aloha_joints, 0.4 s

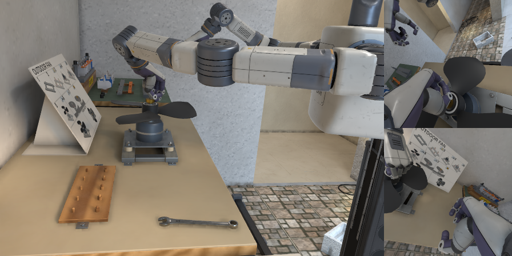R joints 77 66 -54 112 70 -85 38, 544 -315 256, 0 0 -100, 100 6 0, 24, tips 17 20 106, 16 73 108, 6 44 74, -10 40 66, -22 39 60. L joints 88 -4 -78 32 115 -88 -79, 622 -74 157, 0 0 -100, 42 91 0, 0, tips 24 -58 95, 19 -50 110, 7 -45 62, -10 -43 56, -22 -42 51. Torso joints 660. Base. Camera 358 954 414, 12 -94 -31, -99 -15 6
[1.530, -0.071, -1.364, 0.551, 2.009, -1.528, -1.386, 0.00, 0.024, -0.058, 0.095, 0.019, -0.050, 0.110, 0.007, -0.045, 0.062, -0.010, -0.043, 0.056, -0.022, -0.042, 0.051, 1.340, 1.150, -0.938, 1.952, 1.230, -1.491, 0.657, 0.25, 0.017, 0.020, 0.106, 0.016, 0.073, 0.108, 0.006, 0.044, 0.074, -0.010, 0.040, 0.066, -0.022, 0.039, 0.060, 0.660, 0.000, 0.000, 0.000]

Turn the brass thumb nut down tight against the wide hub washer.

[1.527, -0.081, -1.361, 0.522, 2.012, -1.532, -1.404, 0.25, 0.016, -0.018, 0.107, 0.018, -0.076, 0.106, 0.007, -0.044, 0.073, -0.010, -0.041, 0.062, -0.022, -0.040, 0.057, 1.341, 1.143, -0.941, 1.944, 1.226, -1.492, 0.655, 0.25, 0.016, 0.020, 0.106, 0.016, 0.074, 0.108, 0.006, 0.044, 0.074, -0.010, 0.040, 0.066, -0.021, 0.039, 0.060, 0.660, 0.000, 0.000, 0.000]
